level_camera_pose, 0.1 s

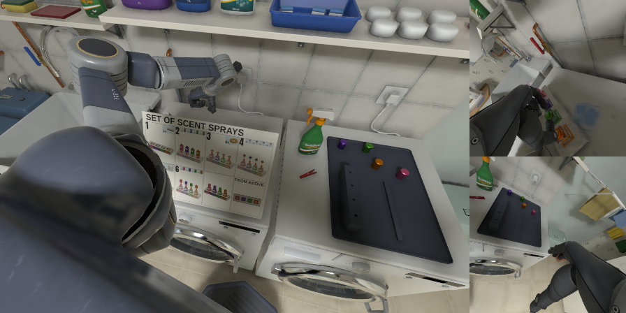R 462 420 -49, 0 100 0, 63 0 78, 96, tips 15 -12 123, 21 106 124, 4 106 125, -13 107 122, -28 104 102. L -113 512 630, 0 100 0, 77 1 -63, 13, tips 18 -27 107, 17 -66 107, 7 -43 74, -10 -40 64, -22 -40 58. Base. Head 39 52. Camera 675, 0 79 62, 100 0 0
R615605238500600500563500578096t500500500i500500500m500500500r500500500l500500500 L472628407500600500577501437013t500500500i500500500m500500500r500500500l500500500 B500500500 E500500

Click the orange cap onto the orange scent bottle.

L485626404500600500570500429013t501500500r500500502l500500501
